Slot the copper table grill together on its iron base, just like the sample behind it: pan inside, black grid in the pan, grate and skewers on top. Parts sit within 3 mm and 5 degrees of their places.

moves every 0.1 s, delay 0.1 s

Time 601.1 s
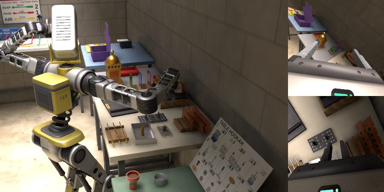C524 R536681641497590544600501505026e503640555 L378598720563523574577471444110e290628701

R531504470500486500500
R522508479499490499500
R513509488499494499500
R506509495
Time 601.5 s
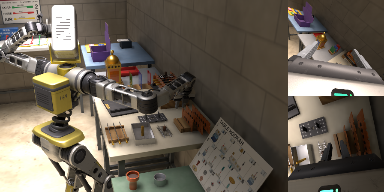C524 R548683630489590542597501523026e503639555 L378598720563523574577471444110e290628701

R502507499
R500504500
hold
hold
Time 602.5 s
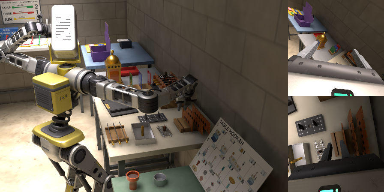C524 R550686630489590542597501525026e504639557 L378598720563523574577471444110e290628701

R518517505
R509524503500500499500
R504524500
R501520500
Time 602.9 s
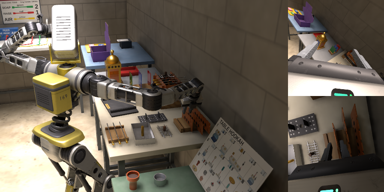C524 R557693632488590542597501525026e508640563 L379598720563523574577471444110e290628701

R500513500
R500507500
hold
hold
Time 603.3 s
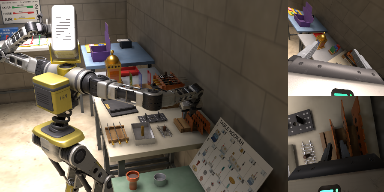C524 R558699632489590542597500525026e508640563 L378598720563523574577471444110e290628701

R500500500500500500474
hold
hold
hold
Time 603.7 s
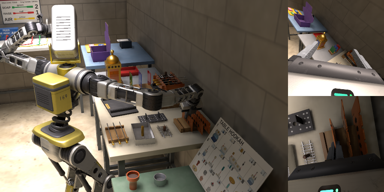C524 R558699632489590542597500525002e508640563 L378598720563523574577471444110e290628701

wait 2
R500498500
R500494500
R500481501
R499469501
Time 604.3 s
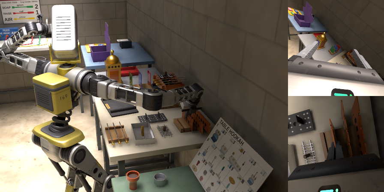C524 R558698632489590542597500525003e508640563 L379598720563523574577471444110e290628701

R496461505501503500500
R490461511500506500500
R482470520500510500500
R475480528500514501500
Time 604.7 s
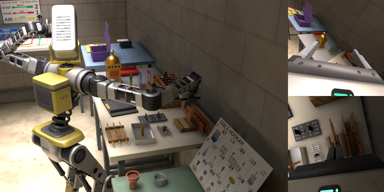C524 R555682635492590543598500519003e508639562 L379598720563523574577471444110e290628701

R471487532500517501500
R469489533500518500500
R466492531500518501500
R465493530500518501500
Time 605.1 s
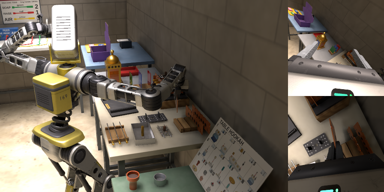C524 R542677649503590543600500494003e507639562 L379598720563523574577471444110e290628701

R465495527499519501500
R464497525500519501500
R463498523500518501500
R462500521499518501500e510495525
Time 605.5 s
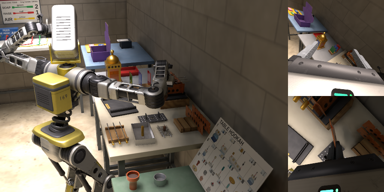C524 R527675660513591540594501467003e510638567 L379598720563523574577471444110e290628701

R461501519499519501500
R460502517500519501500
R459505515500519501500
R459506513499518501500
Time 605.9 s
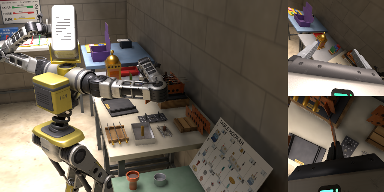C524 R512676667522591535584501446003e515637578 L378598720563523574577471444110e290628701

R457507511499518501500
R456508509500519501500e505493552
R455510507500519501500
R455511505499519501500
